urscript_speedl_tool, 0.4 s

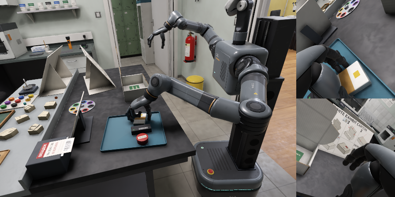R 38 252 1225, -20 98 0, -98 -20 2, 73, tips 17 2 124, 28 91 125, 6 92 125, -17 92 121. L -76 478 674, -1 100 0, 99 1 -10, 68, tips 17 -5 124, 27 -89 125, 6 -89 125, -13 -40 67. Base. Camera 500, -4 48 87, 100 8 0

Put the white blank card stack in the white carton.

speedl(in_tool([0.000, 0.000, 0.000, 0.00, 0.00, 0.00]), a=5) # right
rq_move(61) # right
set_thumb([0.000, 0.000, 0.000]) # right
set_index([0.000, 0.000, 0.000]) # right
set_middle([0.000, 0.000, 0.000]) # right
set_ring([0.000, 0.000, 0.000]) # right
speedl(in_tool([0.001, 0.000, 0.002, 0.00, 0.00, 0.00]), a=5) # left
rq_move(137) # left
set_thumb([0.002, -0.031, 0.000]) # left
set_index([-0.003, 0.034, 0.001]) # left
set_middle([0.000, 0.033, 0.000]) # left
set_ring([0.000, 0.000, 0.000]) # left
set_base([0.000, 0.000, 0.000])
